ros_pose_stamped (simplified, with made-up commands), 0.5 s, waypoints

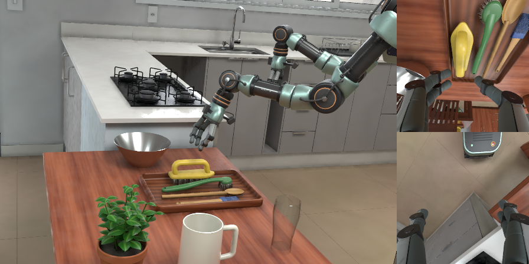R 544 -238 253, 0 0 -100, 0 100 0, 126, tips 0 -75 146, 12 74 147, -12 74 147. L 618 321 152, 28 29 -91, -72 70 0, 42, tips 0 30 145, 12 -29 147, -12 -29 147. Camera -42 1776 721, 39 -86 -31, -89 -44 9
right_pose: {position: {x: 0.5441, y: -0.2379, z: 0.2534}, orientation: {x: 0.000, y: -1.000, z: 0.001, w: 0.001}}
right_gripper: {position: 0.1261}
right_thumb: {thumb_x: 0.0000, thumb_y: -0.0749, thumb_z: 0.1456}
right_index: {index_x: 0.0115, index_y: 0.0736, index_z: 0.1467}
right_middle: {middle_x: -0.0115, middle_y: 0.0736, middle_z: 0.1467}
left_pose: {position: {x: 0.6183, y: 0.3208, z: 0.1524}, orientation: {x: -0.381, y: 0.901, z: 0.080, w: 0.191}}
left_gripper: {position: 0.0422}
left_thumb: {thumb_x: 0.0000, thumb_y: 0.0303, thumb_z: 0.1454}
left_index: {index_x: 0.0115, index_y: -0.0290, index_z: 0.1470}
left_middle: {middle_x: -0.0115, middle_y: -0.0290, middle_z: 0.1470}

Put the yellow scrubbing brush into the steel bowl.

right_pose: {position: {x: 0.5444, y: -0.2376, z: 0.2531}, orientation: {x: 0.000, y: -1.000, z: 0.001, w: 0.000}}
left_pose: {position: {x: 0.6331, y: 0.3288, z: 0.0850}, orientation: {x: -0.378, y: 0.903, z: 0.079, w: 0.191}}
left_gripper: {position: 0.0420}
left_thumb: {thumb_x: 0.0000, thumb_y: 0.0298, thumb_z: 0.1449}
left_index: {index_x: 0.0115, index_y: -0.0294, index_z: 0.1470}
left_middle: {middle_x: -0.0115, middle_y: -0.0294, middle_z: 0.1470}
